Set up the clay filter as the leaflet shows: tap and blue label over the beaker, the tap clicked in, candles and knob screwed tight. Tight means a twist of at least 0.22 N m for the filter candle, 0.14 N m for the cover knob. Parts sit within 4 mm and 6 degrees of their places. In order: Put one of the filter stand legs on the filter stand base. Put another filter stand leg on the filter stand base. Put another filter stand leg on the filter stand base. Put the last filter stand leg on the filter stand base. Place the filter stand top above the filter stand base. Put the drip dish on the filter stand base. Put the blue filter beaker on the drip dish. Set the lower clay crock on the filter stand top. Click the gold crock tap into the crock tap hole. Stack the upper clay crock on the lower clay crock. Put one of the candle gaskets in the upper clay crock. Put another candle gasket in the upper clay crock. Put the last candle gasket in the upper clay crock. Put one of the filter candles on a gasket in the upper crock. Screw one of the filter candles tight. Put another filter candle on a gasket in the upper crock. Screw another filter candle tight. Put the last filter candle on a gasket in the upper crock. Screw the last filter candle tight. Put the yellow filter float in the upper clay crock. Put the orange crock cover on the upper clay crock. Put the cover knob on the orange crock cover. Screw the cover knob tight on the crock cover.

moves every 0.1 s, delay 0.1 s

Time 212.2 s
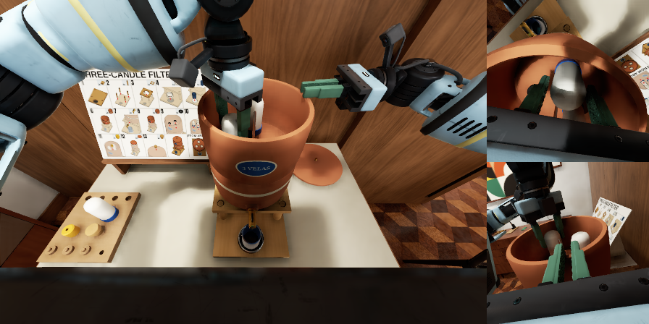C551 R535541331400504498498500600011e633546268 L498557317499600500437499578055e427522298 E500551

L500500500500447500500e498486495
L500500501500445500500
L500500501500445500500
L500501500500446500500e499490496
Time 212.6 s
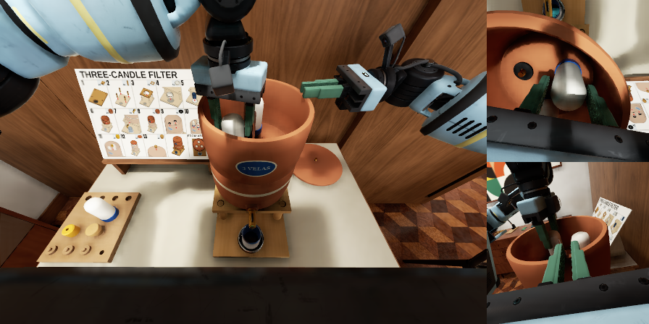C551 R535541331400504498498500600011e633546268 L498557317499600501400499506055e426515296 E500551

L500500501500446500500
L500500501500446500500e501489496
L500500500500446500500
L500500500500445500500e500488495
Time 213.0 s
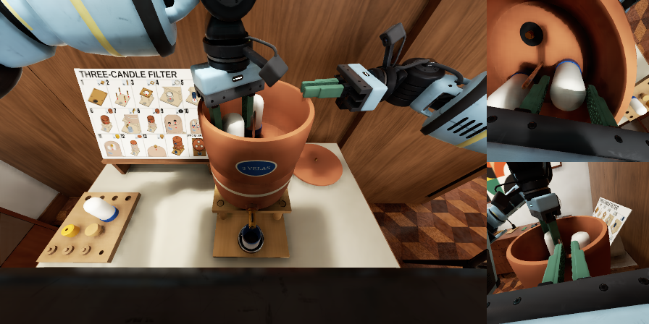C551 R535541331400504498498500600011e633546268 L498557317499600501428499431055e426510294 E500551

L500500500500446499500
L500500501500448500500
L500501501500448500500
L501500501500446500500
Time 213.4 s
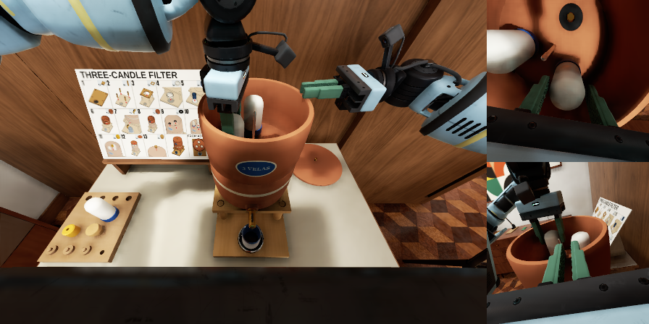C551 R535541331400504498498500600011e633546268 L498557317499600500492500400055e426507293 E500551

L500500500500445500500e501488494
L500500500500446500500
L500500500500446500500e502486492
L500500501500446500500
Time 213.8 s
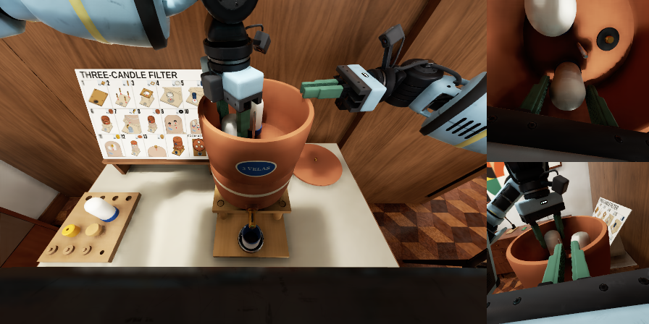C551 R535541331400504498498500600011e633546268 L498557317499600500568501427055e427503290 E500551

L500500501501446500500e503486492
L500500500501446500500
L500500500500445499500e505485491
L500501501500445499500
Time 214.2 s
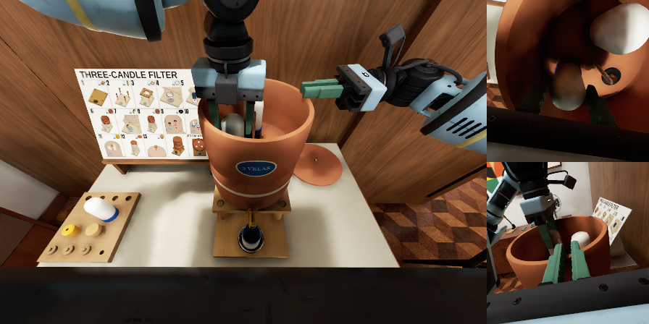C551 R535541331400504498498500600011e633546268 L498557317499600501599501511055e429495286 E500551

L500500501500446500500e507485490
L500500500500446500500
L501500500500446500500e509484488
L500500501500446500500
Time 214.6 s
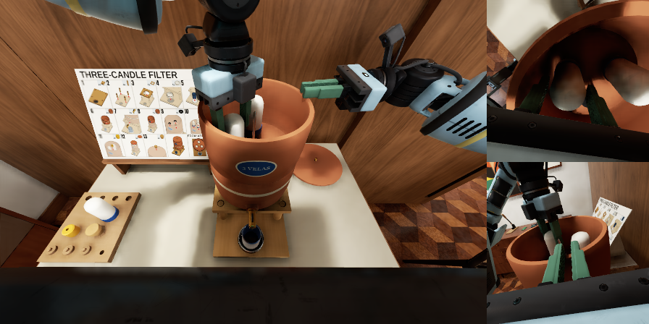C551 R535541331400504498498500600011e633546268 L498557317499600500566501575055e431490282 E500551

L500500501501446500500e511484487
L500500501501446500500
L500500500500462500500
L500500500500485499500
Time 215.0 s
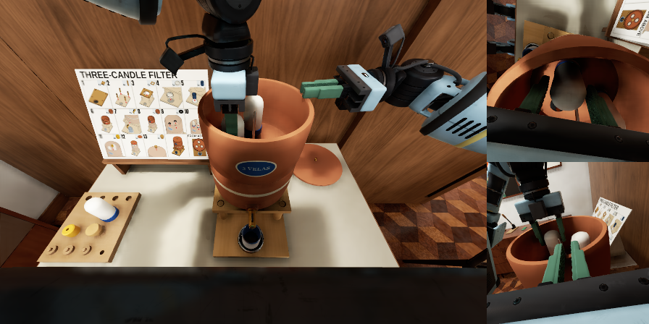C551 R535541331400504498498500600011e633546268 L498557317499600501489499599055e436483277 E500551

L500501501500497500500
L500500501500500500500
L500500500500501500488
hold
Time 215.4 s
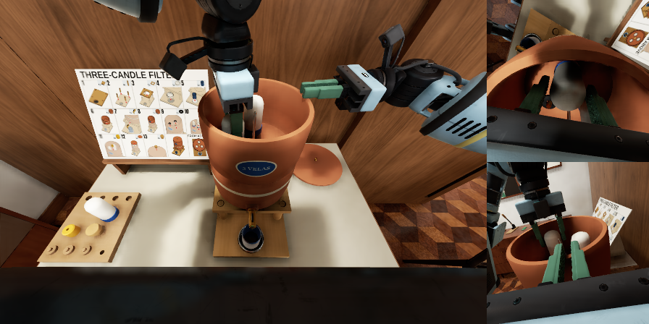C551 R535541331400504498498500600011e633546268 L498557317499600500475499597055e437482276 E500551

L500500500500501500500
L501501499500517500500e489515513
L501500500500539500500e481526521
L500500500499551500500
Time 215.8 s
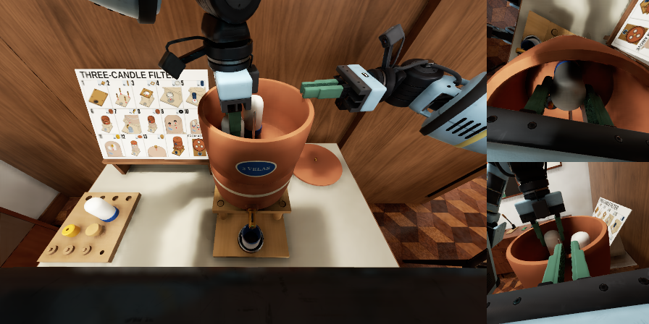C551 R535541331400504498498500600011e633546268 L498557317499600501486499599048e434485278 E500551

L500500500499554500500
L501500500499555500500e492515511
L501500499499554500500
L500500499499554500500
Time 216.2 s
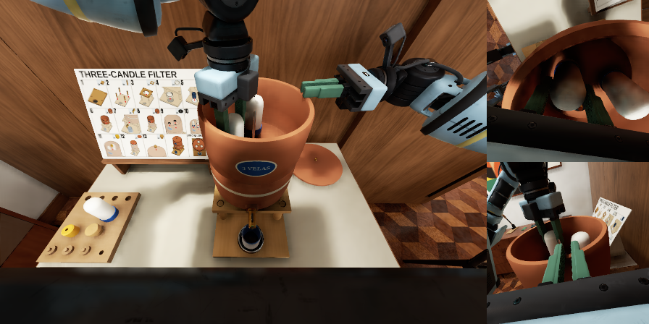C551 R535541331400504498498500600011e633546268 L498557317499600501562500579048e429494285 E500551

L500500499499554500500e495514508
L501500499499554500500
L500500499500554501500
L500500499499554501500e498513507
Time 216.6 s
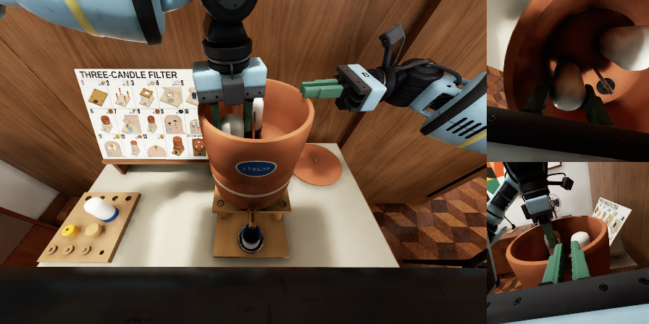C551 R535541331400504498498500600011e633546268 L498557317499600501600501508047e427500289 E500551

L500500499499554501500
L500500499500554501500e499512506
L500500500500554500500e500510505
L500500500499554501500e500505502
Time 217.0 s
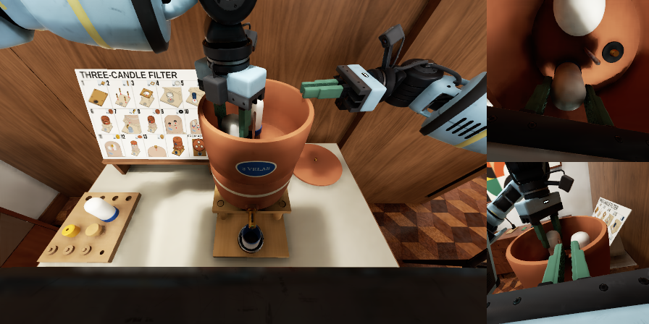C551 R535541331400504498498500600011e633546268 L498558317499600501573501432047e426506292 E500551

L500500499500553501500
L500500499500552500500e501508504
L500500500500553500500
L500500500500554500500
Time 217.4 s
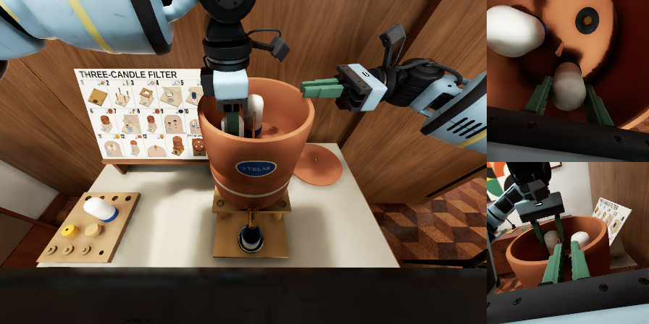C551 R535541331400504498498500600011e633546268 L498557317499600501501501400047e425509293 E500551

L500500500500554501500e500510504
L500500500500554501500
L500500499500554500500e500508503
L500500499499554500500
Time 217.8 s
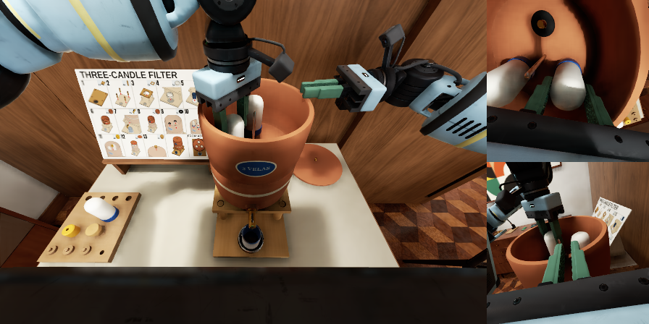C551 R535541331400504498498500600011e633546268 L498558317499600501420500440047e425516296 E500551

L501500500499554500500
L500500500500554501500e502508503
L500500500500554501500
L500500500500554501500e501506502
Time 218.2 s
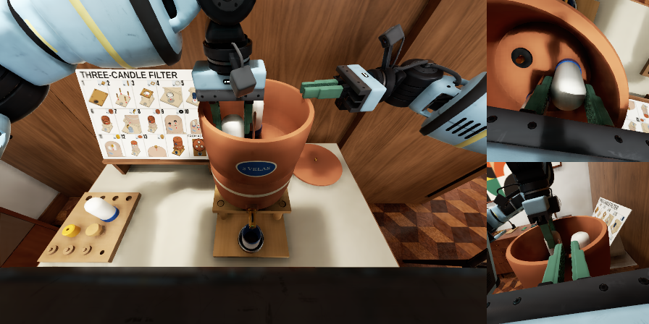C551 R535541331400504498498500600011e633546268 L498558317499600501400499508047e426519297 E500551

L500500500500554500510
L500500500500540501508
L501500500500517501500
L500501500500490500500
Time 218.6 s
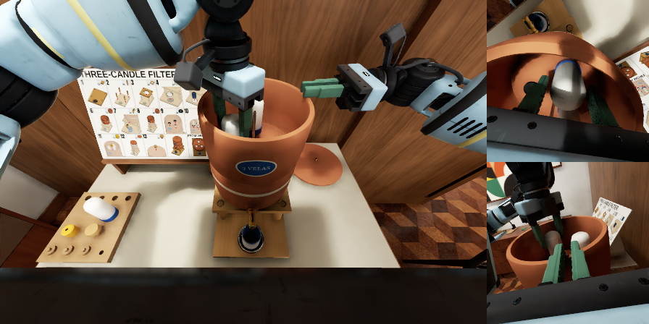C551 R535541331400504498498500600011e633546268 L498557316499600501434499575055e427522298 E500551

L500500500500466500500e498494498
L500500501500454500500
L500500501500451499500e499491498
L500501501500450499500
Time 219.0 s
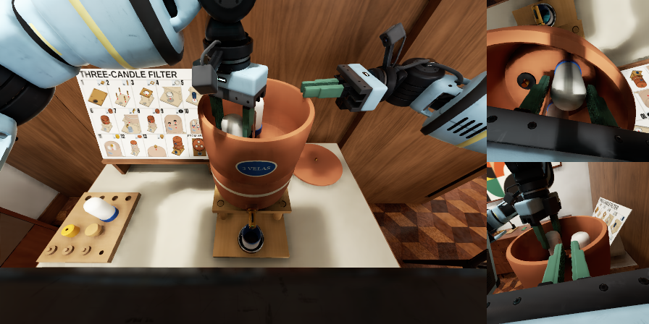C551 R535541331400504498498500600011e633546268 L498557316499600501409498541055e427520297 E500551

L500500500500450500500e500491497
L500501500499450500500
L500500500500450500500e499489496
L500500501500450500500
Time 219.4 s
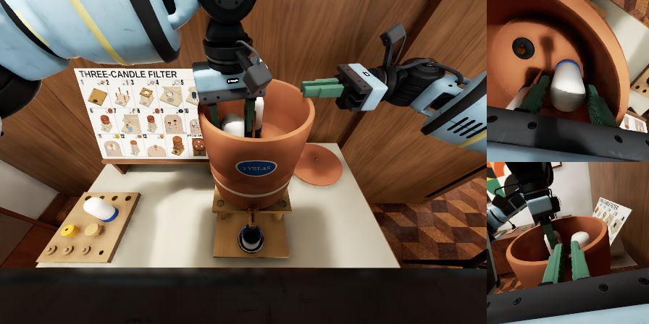C551 R535540331400504498498500600011e633546268 L498557316499600500406499467055e426517296 E500551

L500499501500451500500
L500501500500451500500e500492497
L501500500500450500500
L501500501500450500500e499489495
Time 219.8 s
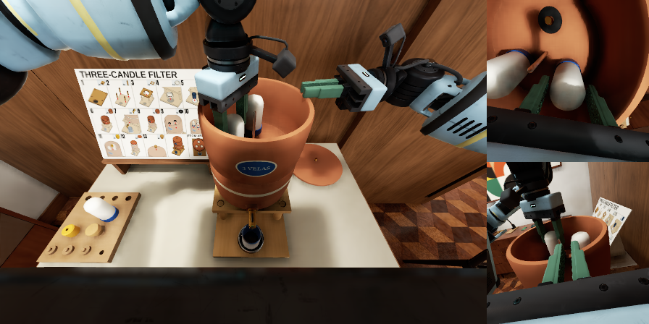C551 R535541331400504498498500600011e633546268 L498558316499600500455500411055e426513295 E500551

L500500501500451500500
L500500500500451500500
L500500500500450500500e501489495
L500500500500450500500
